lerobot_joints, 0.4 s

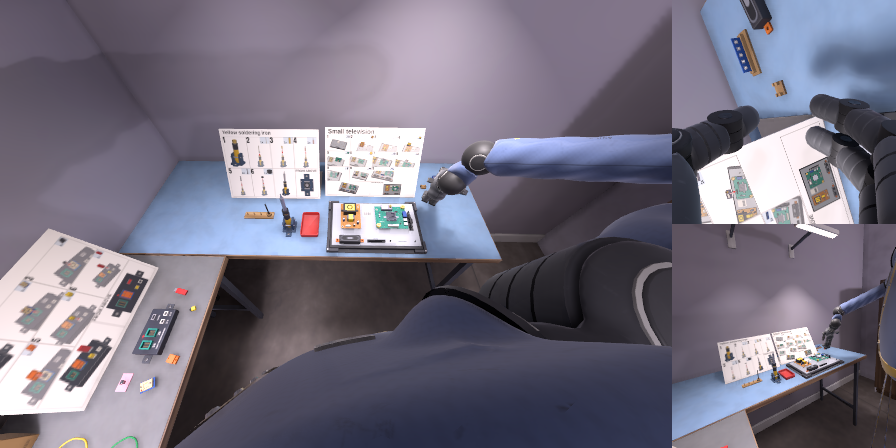R joints 99 90 -126 126 -48 -56 -18, 585 -655 908, 52 -44 -73, -43 60 -67, 41, tips 0 -33 176, 15 31 178, -15 31 178. Torso joints 766. Base. Head -22 54. Camera 121 -37 1572, 54 -22 -81, -37 -93 0
{"j1.pos": 99.4, "j2.pos": 89.6, "j3.pos": -126.3, "j4.pos": 126.3, "j5.pos": -47.8, "j6.pos": -55.9, "j7.pos": -18.5, "grip.pos": 27, "thumb_x.pos": 0.0, "thumb_y.pos": -32.9, "thumb_z.pos": 176.4, "index_x.pos": 15.2, "index_y.pos": 31.0, "index_z.pos": 177.9, "middle_x.pos": -15.2, "middle_y.pos": 30.8, "middle_z.pos": 177.8, "t1.pos": 766.2, "forward.pos": 0.0, "left.pos": 0.0, "turn_left.pos": 0.0, "pan.pos": -22.0, "tilt.pos": 54.1}

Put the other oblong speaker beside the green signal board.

{"j1.pos": 97.3, "j2.pos": 93.3, "j3.pos": -121.1, "j4.pos": 115.5, "j5.pos": -43.3, "j6.pos": -46.8, "j7.pos": -53.7, "grip.pos": 27, "thumb_x.pos": 0.0, "thumb_y.pos": -32.7, "thumb_z.pos": 176.5, "index_x.pos": 15.2, "index_y.pos": 31.4, "index_z.pos": 178.0, "middle_x.pos": -15.2, "middle_y.pos": 31.2, "middle_z.pos": 177.9, "t1.pos": 766.3, "forward.pos": 0.0, "left.pos": 0.0, "turn_left.pos": 0.0, "pan.pos": -22.0, "tilt.pos": 54.1}
